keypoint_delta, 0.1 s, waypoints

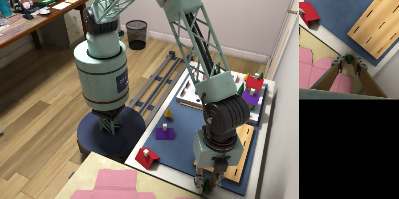R 190 788 463, 0 100 0, 100 0 8, 30. Camera 1629, 0 66 75, 100 0 0

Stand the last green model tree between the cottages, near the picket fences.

R500498500504500500496500500
